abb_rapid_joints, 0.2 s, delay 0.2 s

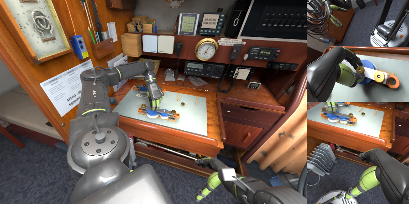R joints 24 -6 -44 120 -146 101 -144, 282 141 63, -42 30 -86, 73 67 -12, 96, tips 15 -12 123, 21 106 124, 4 106 125, -13 107 122, -28 104 102. L joints 80 86 -86 69 126 -98 -112, 334 536 70, 0 -1 -100, 9 100 -1, 17, tips 16 -30 124, 23 -63 125, 6 -62 125, -10 -42 56, -22 -42 51. Torso joints 347. Base. Head 59 38. Camera 65 79 528, 40 67 -63, 86 -51 0
T_ROB_R: MoveAbsJ [24.3,-6.2,-44.3,119.6,-145.8,100.6,-144.3], vmax, fine, tool0;
T_ROB_R: g_MoveTo 96.0;
T_ROB_R: Set_thumb [15.0,-12.0,123.1];
T_ROB_R: Set_index [21.1,105.7,124.2];
T_ROB_R: Set_middle [4.0,106.3,125.3];
T_ROB_R: Set_ring [-12.5,106.7,121.6];
T_ROB_R: Set_little [-28.1,104.4,102.2];
T_ROB_L: MoveAbsJ [79.5,85.7,-86.0,69.3,126.1,-97.6,-111.6], vmax, fine, tool0;
T_ROB_L: g_MoveTo 17.0;
T_ROB_L: Set_thumb [16.2,-30.3,123.8];
T_ROB_L: Set_index [23.4,-63.1,124.9];
T_ROB_L: Set_middle [6.0,-61.6,124.8];
T_ROB_L: Set_ring [-10.0,-42.1,56.0];
T_ROB_L: Set_little [-21.9,-41.8,50.6];
Set_torso [347.3];
Set_base [0.0,0.0,0.0];
Set_head [59.4,38.5];

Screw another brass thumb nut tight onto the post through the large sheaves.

T_ROB_L: MoveAbsJ [79.1,87.8,-85.6,71.2,127.3,-94.5,-107.2], vmax, fine, tool0;
T_ROB_L: g_MoveTo 3.7;
T_ROB_L: Set_thumb [16.1,-31.3,123.3];
T_ROB_L: Set_index [23.4,-63.2,124.4];
T_ROB_L: Set_middle [6.0,-61.7,124.4];
T_ROB_L: Set_ring [-10.0,-42.7,56.0];
T_ROB_L: Set_little [-21.6,-41.9,50.4];
Set_base [0.1,-0.1,0.0];
